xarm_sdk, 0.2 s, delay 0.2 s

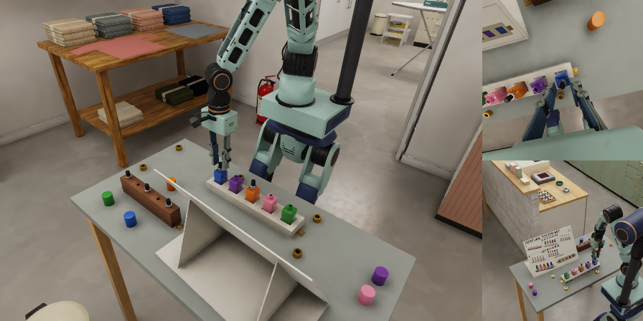R 401 -36 109, 0 0 -100, 1 -100 0, 33. Base. Camera 994 540 701, -63 -52 -58, -65 76 2
arm.set_servo_cartesian([400.7, -36.4, 109.2, -179.7, -0.1, 0.3])
arm.set_gripper_position(203)
base.move(0.0, 0.0, 0.0)

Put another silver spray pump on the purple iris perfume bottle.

arm.set_servo_cartesian([400.7, -36.3, 122.2, -179.8, 0.0, 0.4])
arm.set_gripper_position(207)
